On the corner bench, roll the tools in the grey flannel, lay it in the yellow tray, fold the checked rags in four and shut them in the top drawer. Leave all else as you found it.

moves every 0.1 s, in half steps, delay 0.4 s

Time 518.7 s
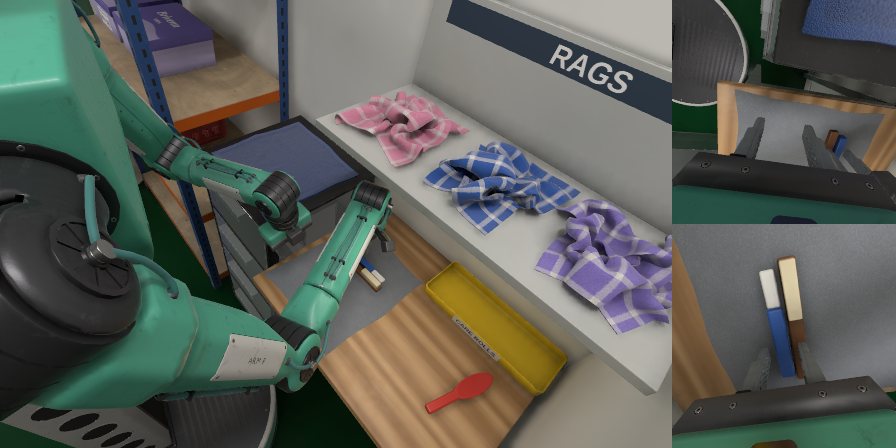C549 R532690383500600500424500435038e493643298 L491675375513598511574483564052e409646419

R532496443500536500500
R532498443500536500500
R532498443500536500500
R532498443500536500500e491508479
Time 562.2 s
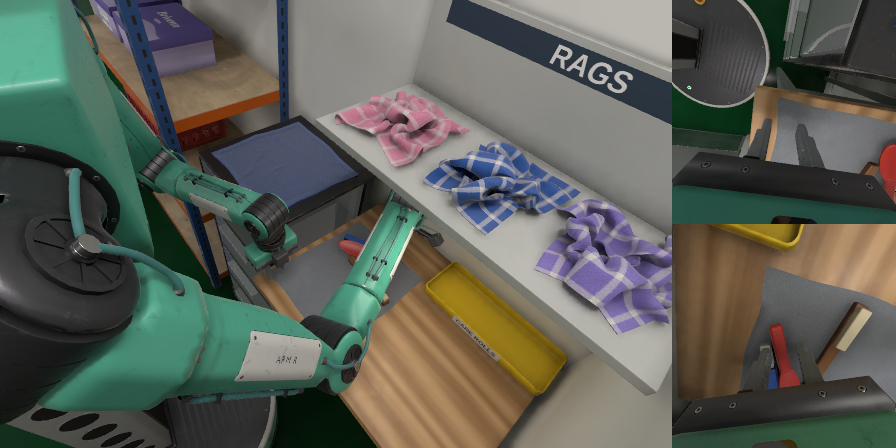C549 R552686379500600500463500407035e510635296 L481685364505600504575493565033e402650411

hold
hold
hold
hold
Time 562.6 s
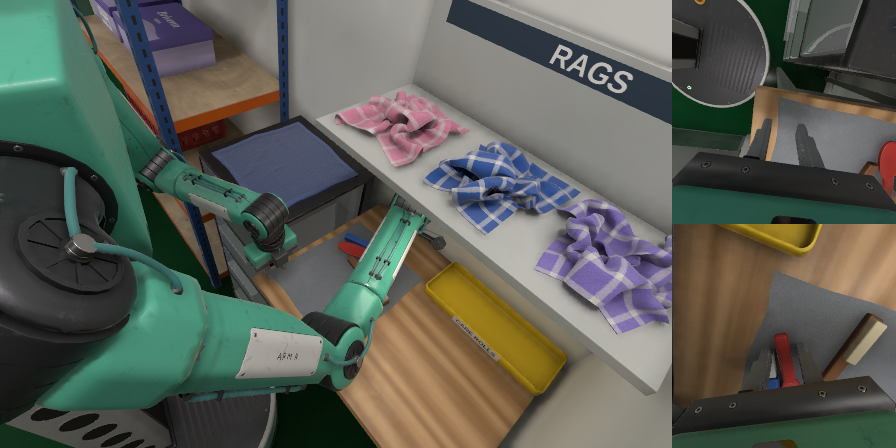C549 R554690380500600501466501406035e510634297 L481685364505600504575493565033e402650411

R496518491
hold
hold
R495502493
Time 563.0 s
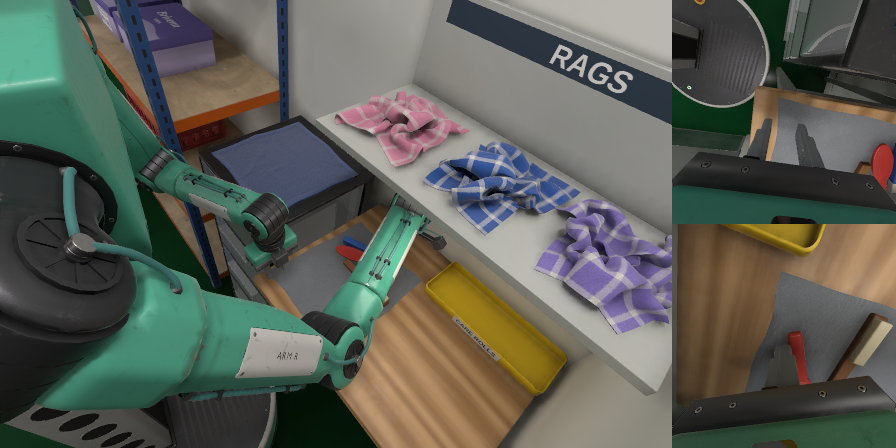C549 R554690380500600502466502406000e510634297 L481685364505600504575493565033e402650411

R495486493496500500516
R495474493
R493470487498500499532
R491478483
R492486486
R496492491
hold
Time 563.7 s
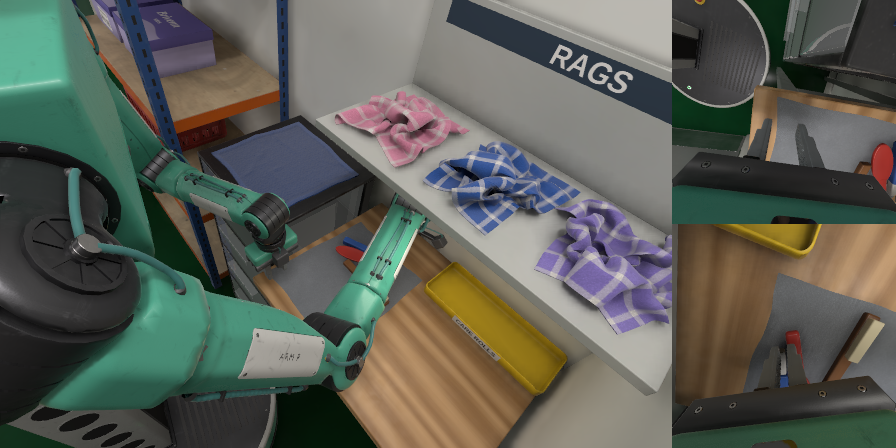C549 R554687379500600500466500406016e511634296 L481685364505600504575493565033e402650411

hold
hold
R501502498500502500500
R504508493500504500500
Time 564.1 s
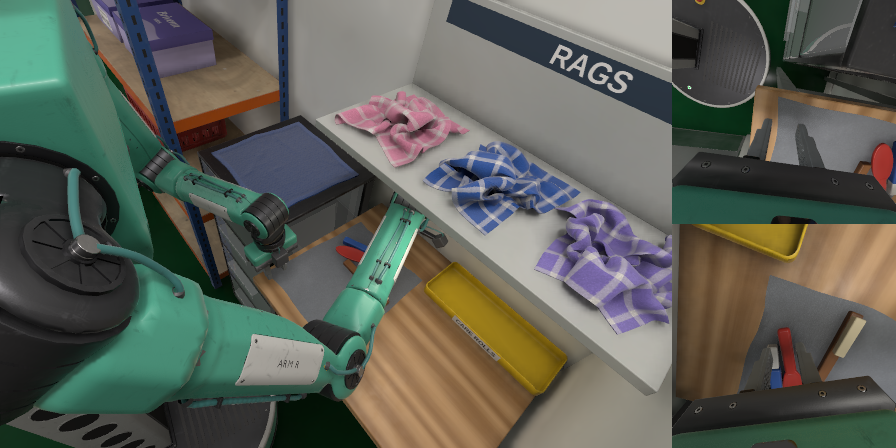C549 R553684377500600500466500406032e511635294 L481685364505600504575493565033e402650411

R508516491500504500500
R509520489501504498500
R507524492501504498500
R501524494
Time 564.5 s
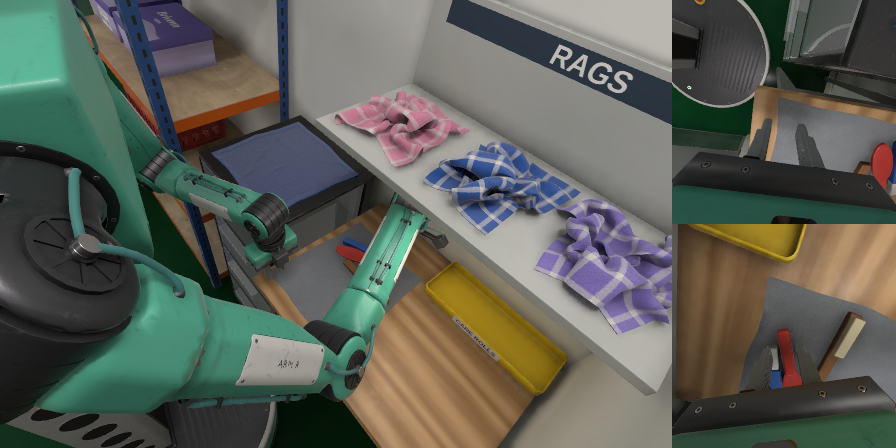C549 R553685376500600500465500406032e511635294 L481685364505600504575493565033e402650411

R498520499
R498512499
hold
R498500499
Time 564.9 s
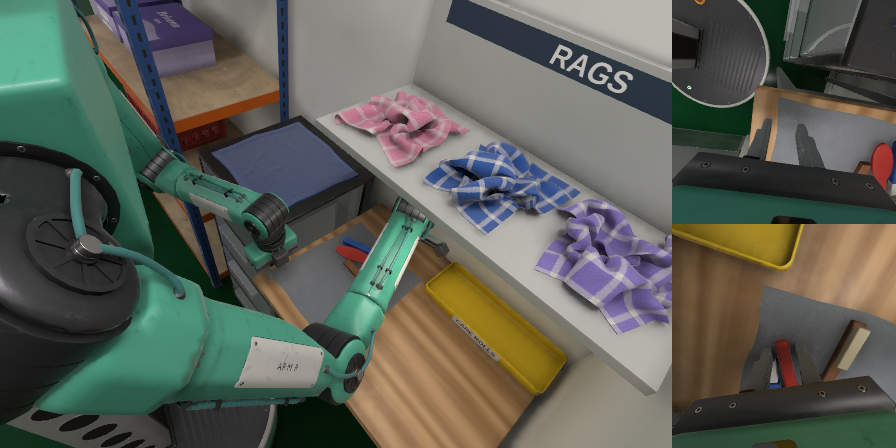C549 R555689375501600500463500407032e510635293 L481685364505600504575493565033e402650411

R498500499500500500468
hold
hold
hold
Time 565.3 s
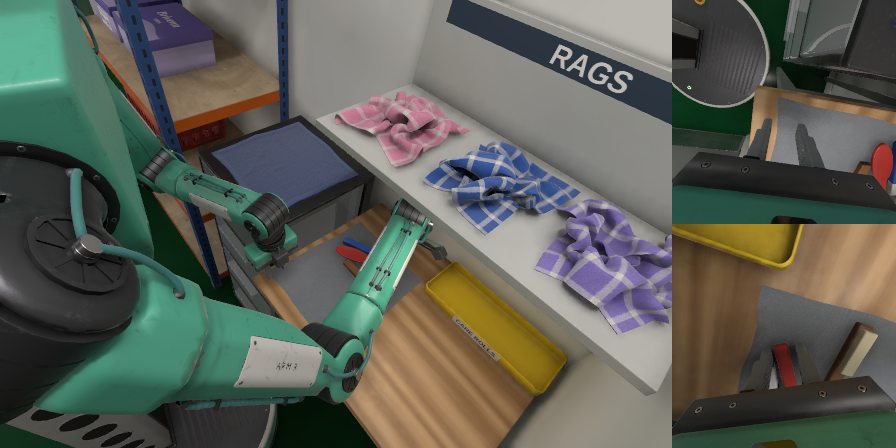C549 R555692375501600500462500407032e510635293 L481685364505600504575493565033e402650411

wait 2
R498480499 L515496506
R499460497 L536494513500500500505
R506450490502504501500 L554490522
R513454477502508501500 L564490525500500500508
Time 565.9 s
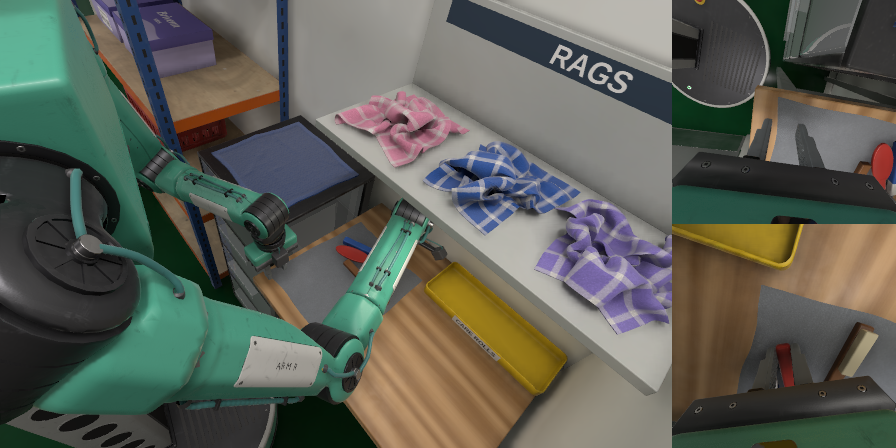C549 R555692375500600500462500407019e510635293 L481685364505600504575493565033e402650411

R523470460500514500500 L568490522
R531486444500518500500 L571492517500500500500
R538496437499522502500e503504467 L572496506499500502500
R539498435500522500500 L573500497498500503500
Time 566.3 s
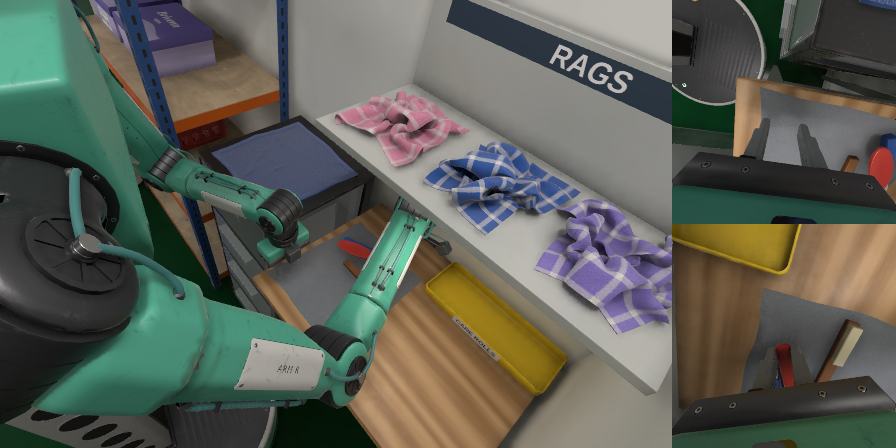C549 R556685373500600500461501408019e511635292 L490684367505600504575493565041e407649411

R538498437500522500500 L573500493
R539498435500522500500 L574500496497500501500
R538498437500522500500 L575500494497500501500
R538498437498522499500 L575500494496500502500
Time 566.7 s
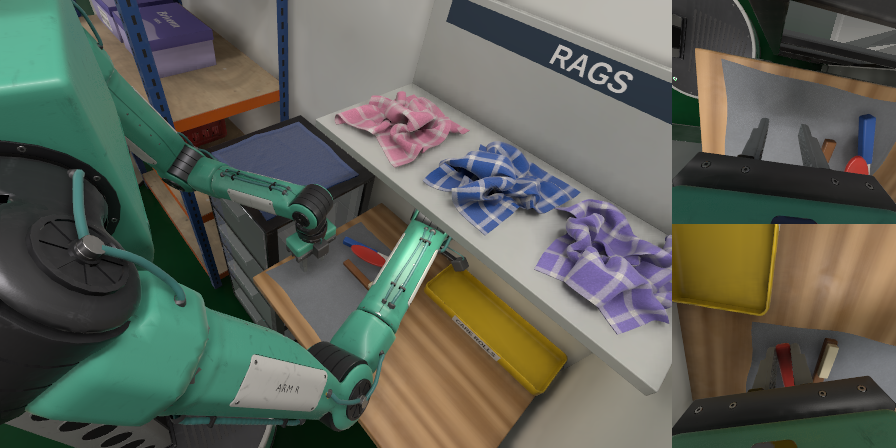C549 R563682362500600500449500414019e512635285 L505683370504600504576495565041e419647410

R538498437498522499500 L573500493
R537498438500522500500 L569502495499500502500
R528498451500518500500 L555500497499500502500
R519496467500512500500 L539498497
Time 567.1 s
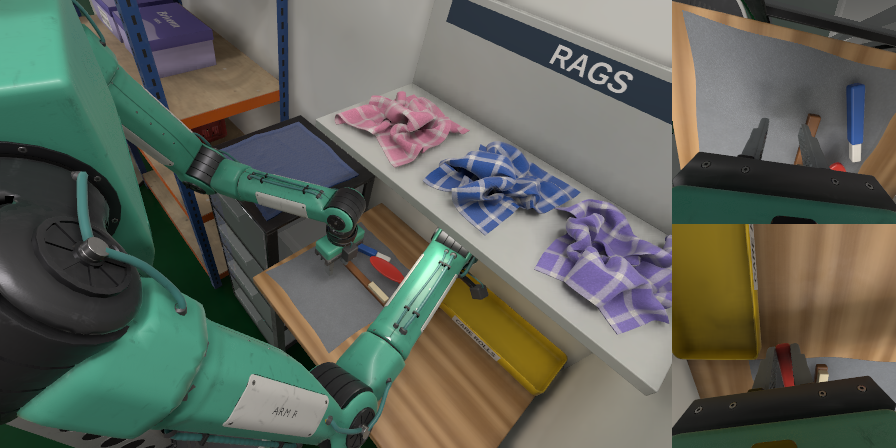C549 R572682349500600501436501423019e513636277 L521683369502600502576498565041e433643405

R507496483 L519498499498500499500
R501496494
hold
hold
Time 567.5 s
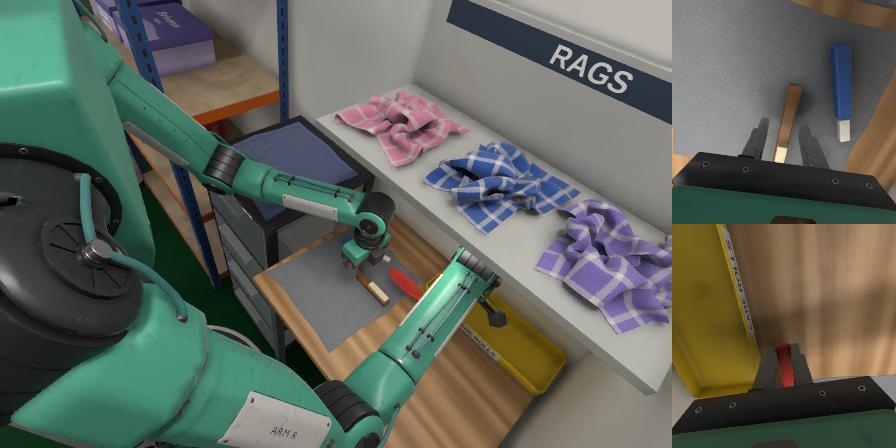C549 R578682338500600500426500433019e515635270 L533684368499600501576500565041e446637400

hold
hold
R496498502
hold
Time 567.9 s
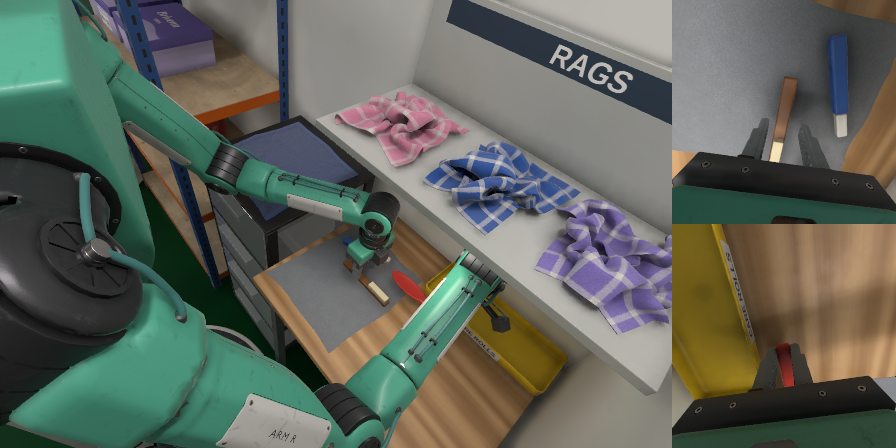C549 R580682336500600500425500434019e515635269 L536684368499600500576500565041e448636400

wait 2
L498506499
L497516498500500500497
L497526498
L497530498
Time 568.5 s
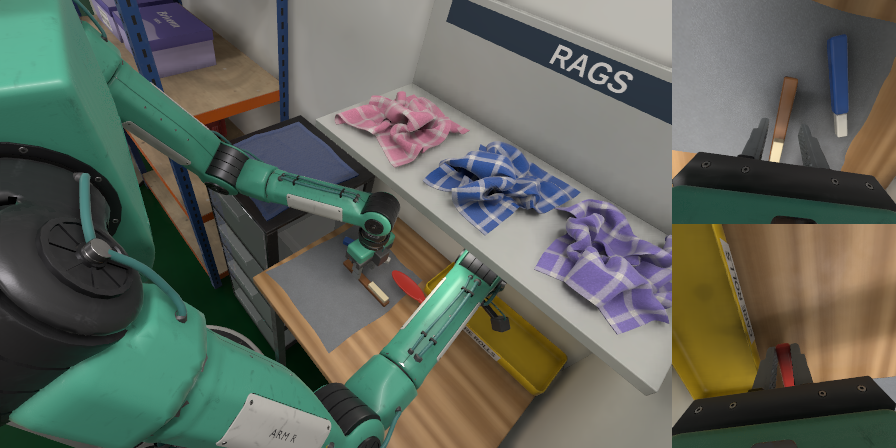C549 R580682336500600500425500434019e515635269 L536684368500600500576500565041e448636399

L497526498
L498516499
L497508501
hold
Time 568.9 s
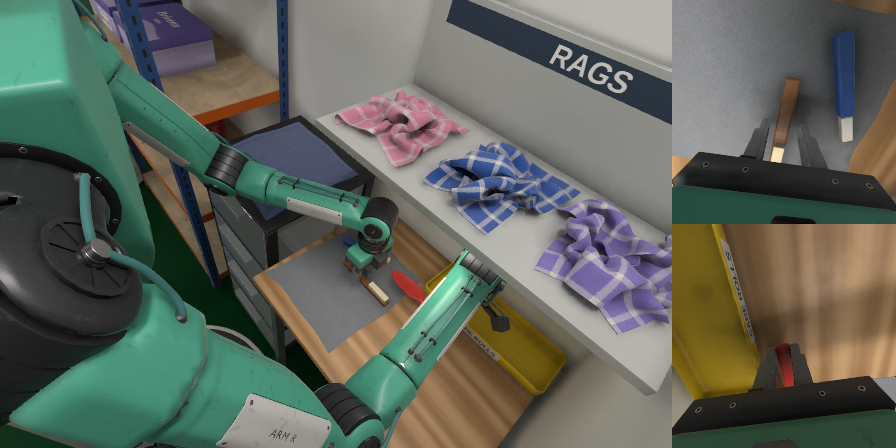C549 R580682336500600500425500434019e515635269 L536688367499600500576500565038e448636399

hold
L497496501500500500492
hold
hold
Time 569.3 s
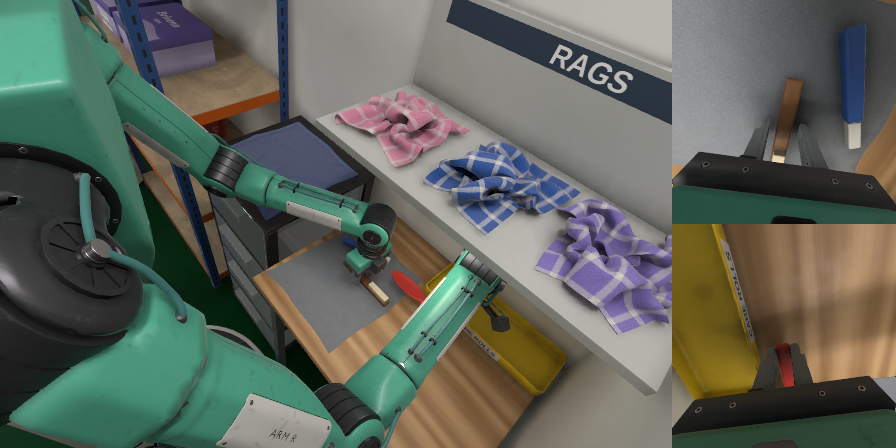C549 R580682336500600500425500434019e515635269 L536692367499600500576500565038e448637398

L497498501500500500492
hold
L497498501501500498492
hold
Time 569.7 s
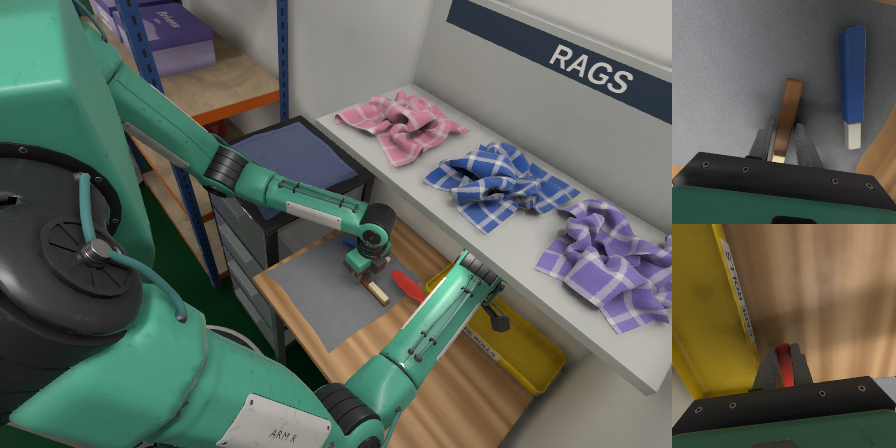C549 R580682336500600500425500434019e515635269 L536692367499600500576500565030e448637398

hold
hold
L497498501498500499492
hold
